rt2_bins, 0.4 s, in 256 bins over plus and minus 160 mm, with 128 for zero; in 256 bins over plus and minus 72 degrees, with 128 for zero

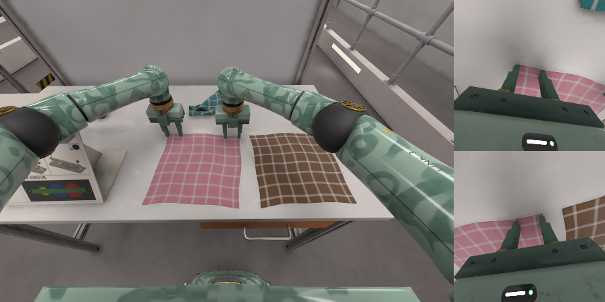R 593 -20 869, -1 -2 -100, 0 -100 2, 40. L 605 204 867, 0 -2 -100, 0 -100 2, 40. Base. Head 0 52. Camera 158 0 1325, 62 0 -79, 0 -100 0

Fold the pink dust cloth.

0 128 128 126 128 128 128 163 128 128 126 128 128 128 161 128 128 128 128 128
